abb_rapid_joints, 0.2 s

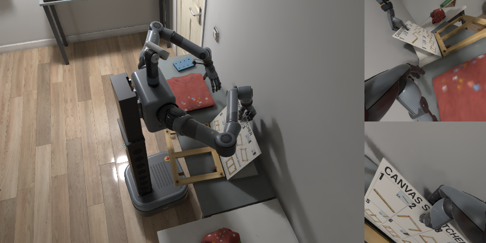R joints 71 82 -65 126 82 -85 66, 503 -223 233, -40 -4 -92, 91 -13 -39, 0, tips 17 37 123, 24 51 123, 6 50 124, -13 50 121. L joints 68 83 -78 117 118 -45 -48, 501 182 130, 0 0 -100, -14 99 -1, 96, tips 17 20 118, 30 -113 119, 6 -114 121, -19 -114 117. Torso joints 661. Base. Camera -245 -1053 1575, 25 56 -79, 92 -39 2
T_ROB_R: MoveAbsJ [71.4,81.8,-65.3,125.7,82.1,-85.1,66.3], vmax, fine, tool0;
T_ROB_R: g_MoveTo 0.0;
T_ROB_R: Set_thumb [16.6,36.7,122.9];
T_ROB_R: Set_index [23.9,50.9,123.0];
T_ROB_R: Set_middle [5.6,50.4,124.1];
T_ROB_R: Set_ring [-12.8,50.1,120.9];
T_ROB_L: MoveAbsJ [68.4,82.6,-77.8,116.5,118.0,-45.2,-48.3], vmax, fine, tool0;
T_ROB_L: g_MoveTo 96.0;
T_ROB_L: Set_thumb [17.0,19.7,118.0];
T_ROB_L: Set_index [29.9,-113.3,119.3];
T_ROB_L: Set_middle [5.6,-114.3,120.9];
T_ROB_L: Set_ring [-18.7,-113.8,117.2];
Set_torso [661.3];
Set_base [0.0,0.0,0.0];

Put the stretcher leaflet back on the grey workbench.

T_ROB_R: MoveAbsJ [71.3,81.5,-65.5,125.5,81.6,-85.1,66.4], vmax, fine, tool0;
T_ROB_R: Set_thumb [19.6,56.7,114.9];
T_ROB_R: Set_index [22.9,41.8,119.1];
T_ROB_R: Set_middle [5.6,43.5,120.2];
T_ROB_R: Set_ring [-12.8,45.1,118.4];
T_ROB_L: Set_thumb [16.8,20.1,117.8];
T_ROB_L: Set_index [29.8,-113.5,119.1];
T_ROB_L: Set_middle [5.6,-114.4,120.8];
T_ROB_L: Set_ring [-18.7,-114.3,116.8];
